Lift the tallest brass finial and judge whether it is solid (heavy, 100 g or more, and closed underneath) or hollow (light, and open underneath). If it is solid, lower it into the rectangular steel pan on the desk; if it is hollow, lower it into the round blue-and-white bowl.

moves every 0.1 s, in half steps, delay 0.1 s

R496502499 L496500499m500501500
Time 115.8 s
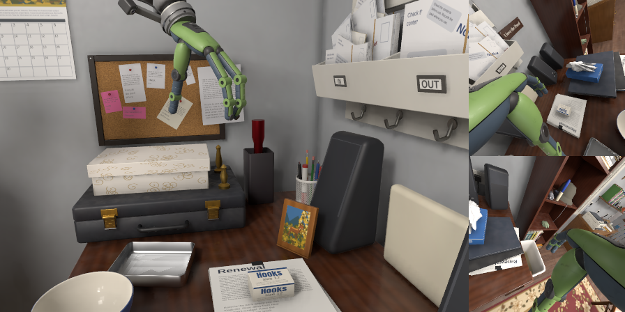C515 R432524259500600500581500442118t515472641i523610644m506610644e318451253 L485514392500600500419500558118t515527641i523390644m506390644e372449400

L497502514500490498500t500495502i500506500m500506500
L496506534503476495500t500489502i500512500m500512500
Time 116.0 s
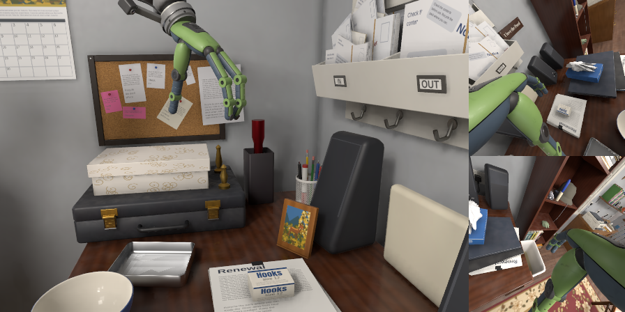C515 R432524259500600500581500442118t515472641i523610644m506610644e318451253 L485514392500600500419500558118t515527641i523390644m506390644e372449400

L496510552504462493500t500489502i500512500m500512500
L496512563504454491500t500492503i500512500m500512500
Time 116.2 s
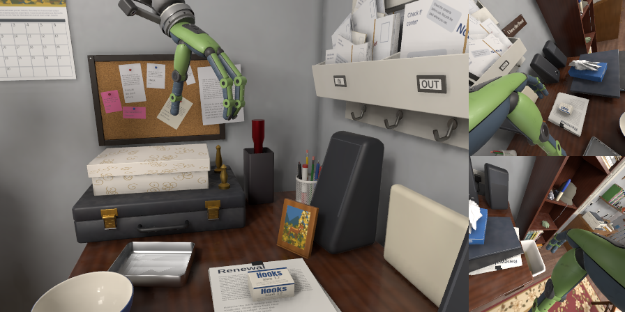C515 R432524259500600500581500442118t515472641i523610644m506610644e318451253 L485515395501600501415500553106t515519643i523399644m506399644e371449400

R498500500 L495514567504452491500t500490500i500512500m500512500
L497514567505452489500t500492499i500512500m500512500
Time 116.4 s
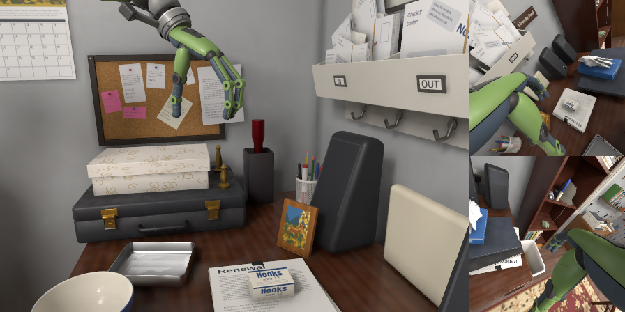C515 R432524259500600500581500442118t515472641i523610644m506610644e318451253 L485516400503600502409502541095t515516645i523406644m506406644e369449400

L497514567505452489500i500512500m500512500
L497514567507452489500t500495500i500512500m500512500
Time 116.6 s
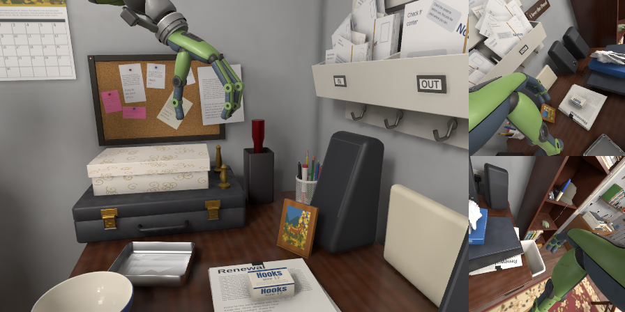C515 R432524259500600500581500442118t515472641i523610644m506610644e318451253 L485517406505600504404504529080t515508644i523414644m506414644e366448399

L497514567506450491500t500492499i500512500m500512500
L497514565506452491500t500491500i500505500m500505500
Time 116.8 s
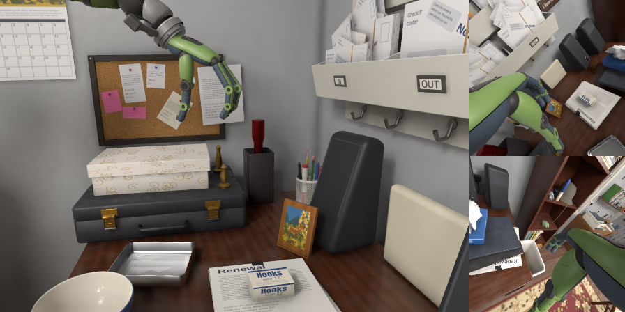C515 R432524259500600500581500442118t515472641i523610644m506610644e318451253 L485518410507600505402506519076t515510645i523420644m506420644e364448398

L497514567504452491500t500493501i500504500m500504500
L497514567504452491500t500491501
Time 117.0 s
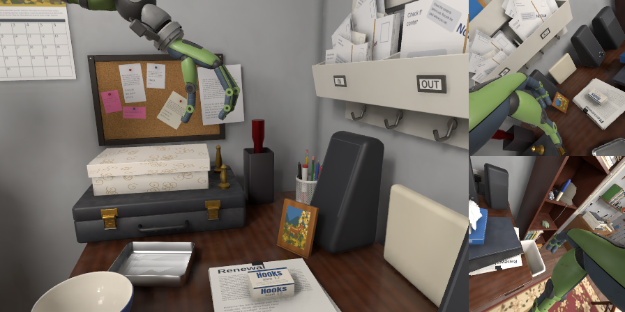C515 R432524259500600500581500442118t515472641i523610644m506610644e318451253 L485519415508599508400508505062t515503645i523426644m506426644e364447396

L497514567504450491500t500490501
L497514567507450489500t500498500i500503499m500502499
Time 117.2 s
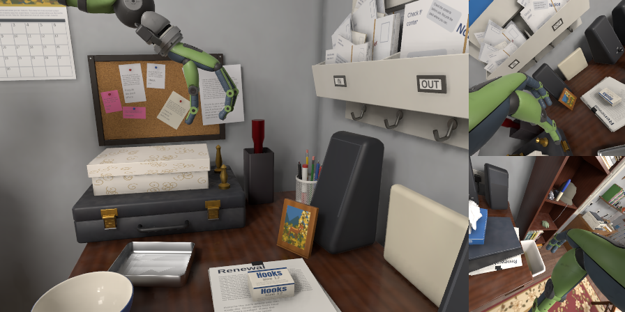C515 R432524259500600500581500442118t515472641i523610644m506610644e318451253 L485520421510599510401510492057t515499645i523427644m506427644e364447394

L497514567507450489500t500489502i499509498m500505499
L497514567507452489500t500497500i500499500m501500500
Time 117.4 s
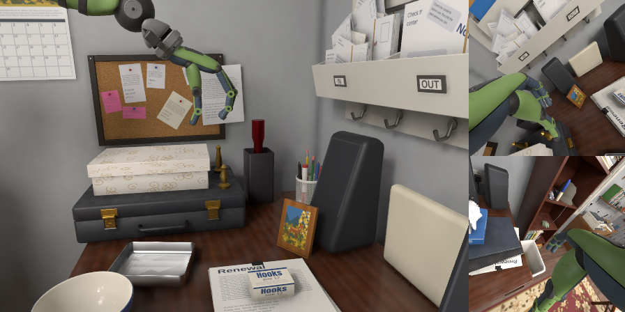C515 R433524259500600500581500442118t515472641i523610644m506610644e318451253 L485521428511599514404514476050t515494646i523430643m506429643e365446392

L499514567504452491500t500492501i500502500m500501500
L499514566504452491500t500502499i501495501m500497501
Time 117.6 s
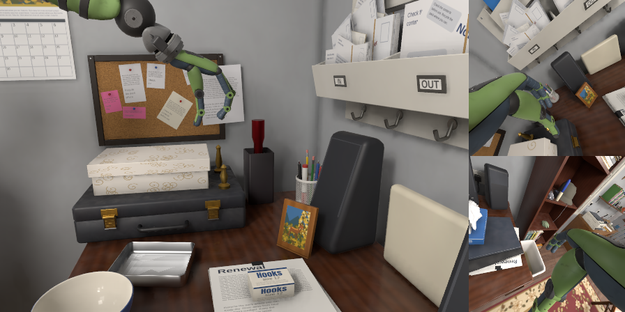C515 R432524259500600500581500442118t515472641i523610644m506610644e318451253 L485522434511598517408517463044t515489647i523431643m506430643e367446389

L499514566504450491500
L499514566507450489500e547504466
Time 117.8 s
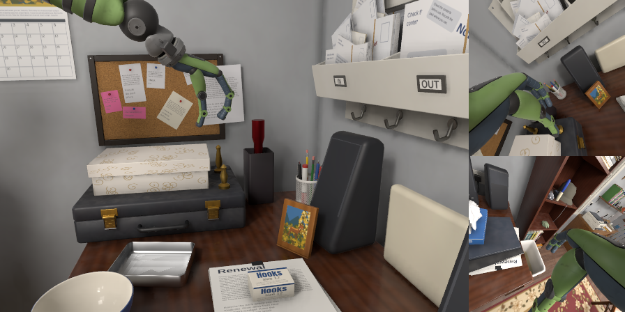C515 R432524259500600500581500442118t515472641i523610644m506610644e318451253 L485523439511598519414519452044t515489646i523430643m506429644e370446386

L499514567506450491500i500499500e551506473
L499514567506450491500e547508490
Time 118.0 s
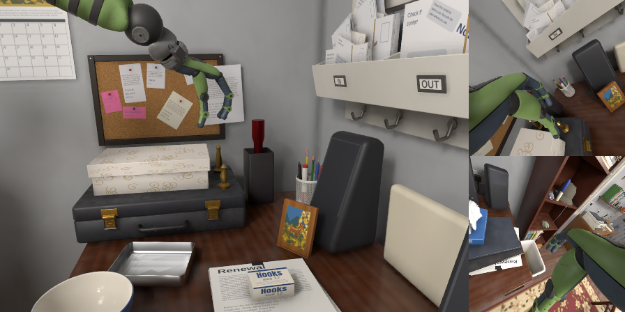C515 R432524259500600500581500442118t515472641i523610644m506610644e318451253 L485524444511597522422522441047t515490646i523428644m506428644e374446384

L499514567504450491500e542510516
L499516567505450489500e531512542
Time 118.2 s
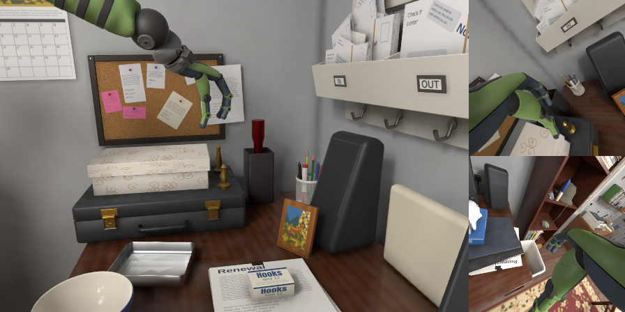C515 R433524259500600500581500442118t515472641i523610644m506610644e318451253 L485525450510596525432524431047t515490646i523428644m506428644e378447382

L499514567505450489500e527516563
L499516569507450489500e525522580
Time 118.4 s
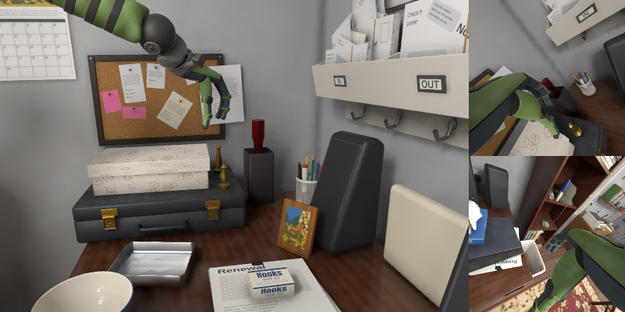C515 R433524259500600500581500442118t515472641i523610644m506610644e318451253 L485527455509596527442527423047t515490646i523428644m506428644e381448385

L500518572507452489500
L501526576507452489500
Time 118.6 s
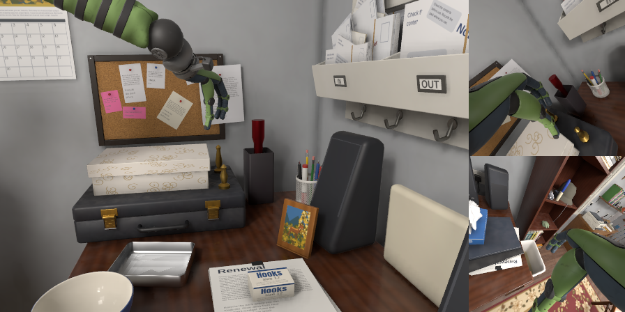C515 R432524259500600500581500442118t515472641i523610644m506610644e318451253 L485527460508595529451529418047t515490646i523428644m506428644e383449391

L501538584506452491500
L499550594506450491500
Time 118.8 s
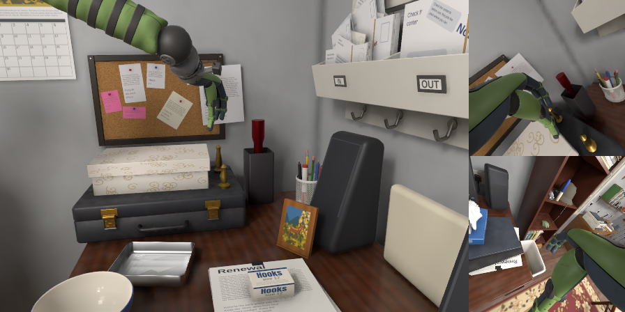C515 R432524259500600500581500442118t515472641i523610644m506610644e318451253 L486529466506595531463531412047t515490646i523428644m506428644e385452398

L499564602504452491500
L498576606504454491500
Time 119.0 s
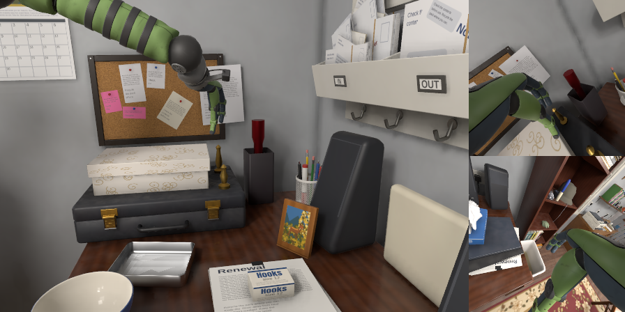C515 R432524259500600500581500442118t515472641i523610644m506610644e318451253 L486532473504594533476533409047t515490646i523428644m506428644e389456408

L498568588504464493500
L497546557
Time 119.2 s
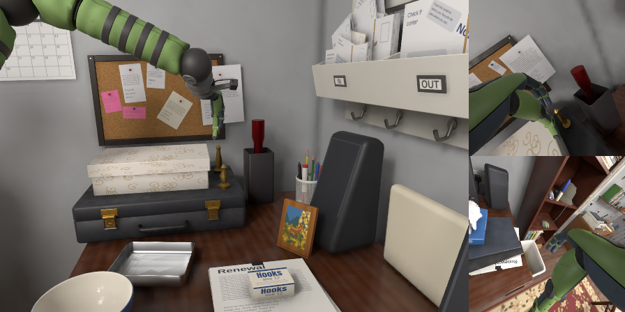C515 R433524259500600500581500442118t515472641i523610644m506610644e318451253 L486538482502594535489535407047t515490646i523428644m506428644e392462418

hold
hold
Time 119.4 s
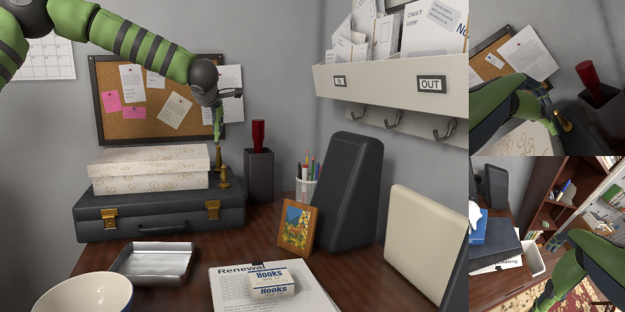C515 R433524259500600500581500442118t515472641i523610644m506610644e318451253 L486544488500594535499535406047t515490646i523428644m506428644e395467424

hold
hold
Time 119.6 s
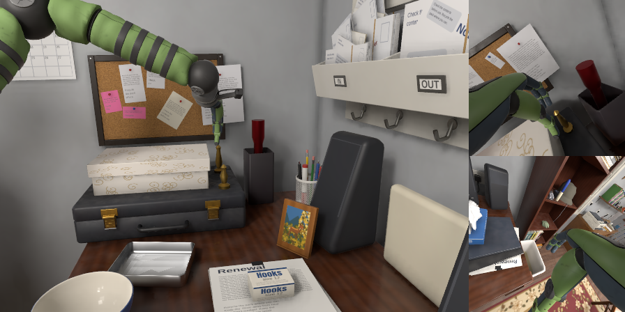C515 R432524259500600500581500442118t515472641i523610644m506610644e318451253 L486543489500593536499536407047t515490646i523428644m506428644e396468424

hold
hold
L494498499
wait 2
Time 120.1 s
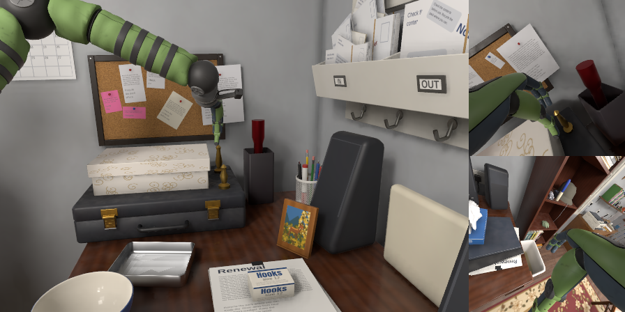C515 R432524259500600500581500442118t515472641i523610644m506610644e318451253 L486543489500593536499536407047t515490646i523428644m506428644e396468424

hold
L497504505
L499520533e502518525
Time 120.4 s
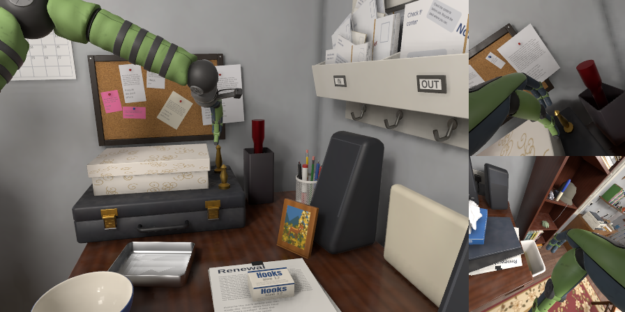C515 R432524259500600500581500442118t515472641i523610644m506610644e318451253 L485543489500593536499536407047t515490646i523428644m506428644e396468424

L498544561
L499572567
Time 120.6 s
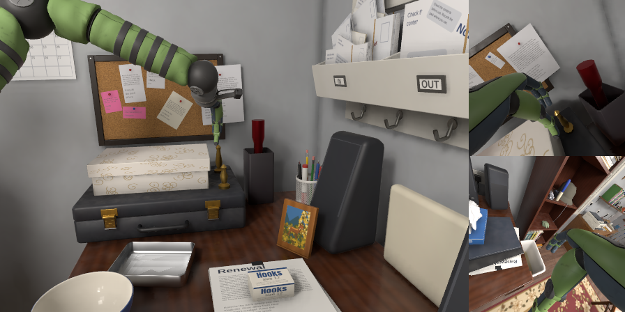C515 R432524259500600500581500442118t515472641i523610644m506610644e318451253 L485544490500593536499536407047t515490646i523428644m506428644e396468425

L498592553
L498592526
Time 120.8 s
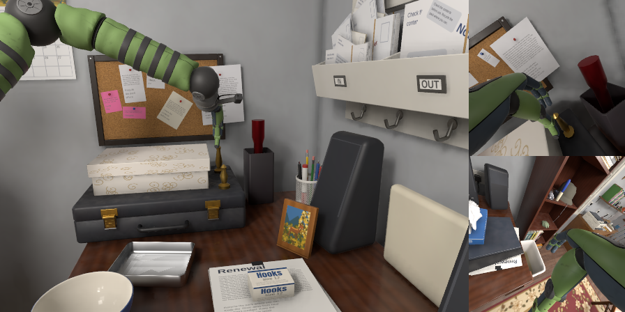C515 R432524259500600500581500442118t515472641i523610644m506610644e318451253 L485549496500593536499536407047t515490646i523428644m506428644e397472429

L496586507
L498572498e513532525
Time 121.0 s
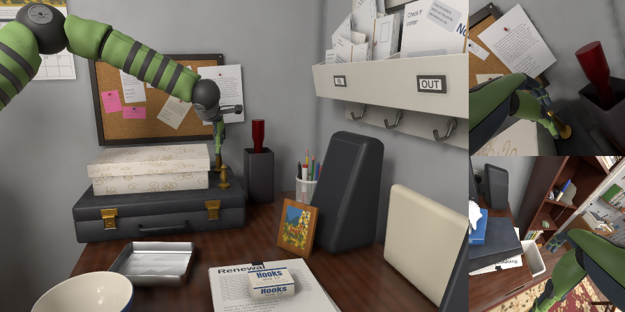C515 R433524259500600500581500442118t515472641i523610644m506610644e318451253 L486554499500593536499536407047t515490646i523428644m506428644e398476433

L497560497
L497540497
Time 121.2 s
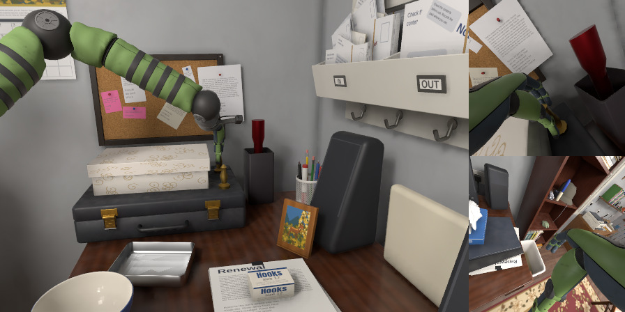C515 R432524259500600500581500442118t515472641i523610644m506610644e318451253 L486562499500593536499536407047t515490646i523428644m506428644e400478435

hold
hold
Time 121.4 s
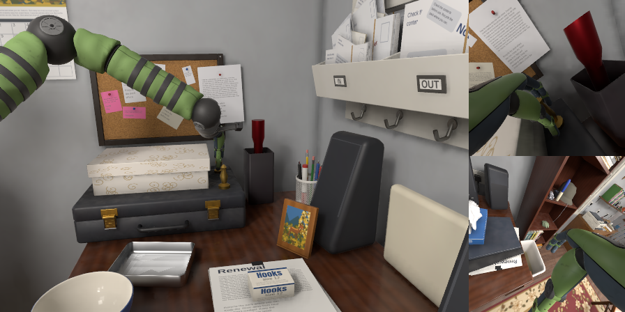C515 R432524259500600500581500442118t515472641i523610644m506610644e318451253 L486567499500593536499536407047t515490646i523428644m506428644e400481437

hold
L498500500
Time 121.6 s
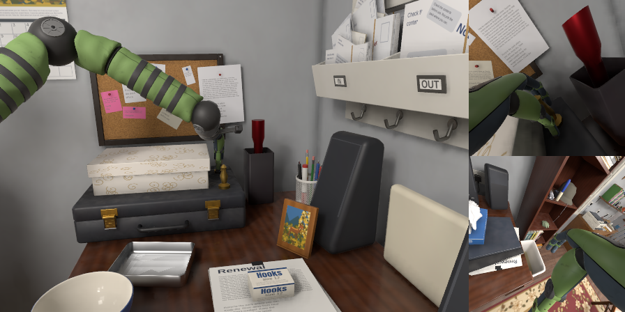C515 R432524259500600500581500442118t515472641i523610644m506610644e318451253 L485568499500593536499536407047t515490646i523428644m506428644e400481437

hold
Lt500489500i501509501m500510501
hold
Li500510501m500511500
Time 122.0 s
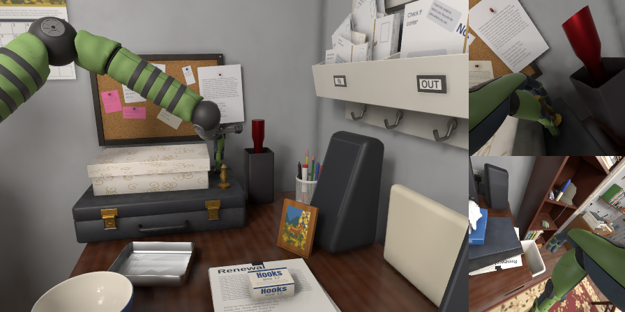C515 R432524259500600500581500442118t515472641i523610644m506610644e318451253 L485568499500593536499536407047t515490646i523429644m506428644e400481437

Li499510499m500510499
Li499509499
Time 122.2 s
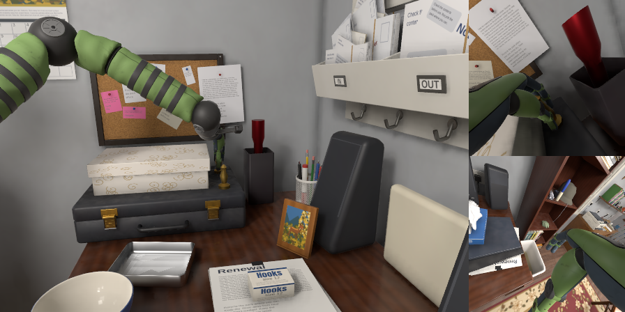C515 R432524259500600500581500442118t515472641i523610644m506610644e318451253 L485568499500593536499536407026t515479647i524437645m506438645e400481437

Lt499501500i498511498m500510498
Li498513497m500512497
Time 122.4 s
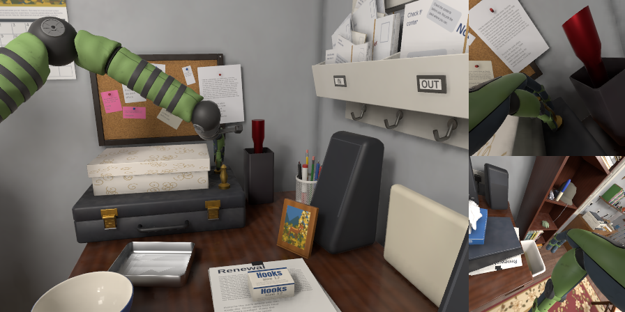C515 R432524259500600500581500442118t515472641i523610644m506610644e318451253 L485567499500593536499536407022t515479647i524441645m506442645e400481437

Lt498499500i497514495m500512495
Lt499496500i498513494m499511494
